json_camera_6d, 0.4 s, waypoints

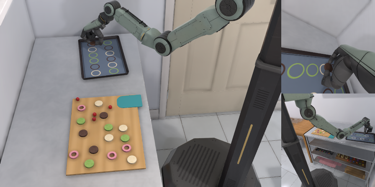R -268 -279 1737, -1 75 66, -94 -24 26, 16, tips 22 31 129, 23 79 131, 8 53 84, -14 49 75. Base. Camera 1796, 0 -75 -67
{"arm": {"position": [-0.268, -0.279, 1.737], "rotation": [-0.353, 0.617, -0.703, -0.936, -0.243, 0.256], "gripper": 0.016, "thumb": [0.022, 0.031, 0.129], "index": [0.023, 0.079, 0.131], "middle": [0.008, 0.053, 0.084], "ring": [-0.014, 0.049, 0.075]}, "base": [0.000, 0.000, 0.000]}

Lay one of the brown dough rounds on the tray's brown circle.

{"arm": {"position": [-0.289, -0.308, 1.789], "rotation": [-0.357, 0.621, -0.698, -0.934, -0.253, 0.253], "gripper": 0.016, "thumb": [0.022, 0.030, 0.129], "index": [0.023, 0.079, 0.130], "middle": [0.008, 0.053, 0.085], "ring": [-0.014, 0.049, 0.076]}, "base": [0.000, 0.000, -0.001]}
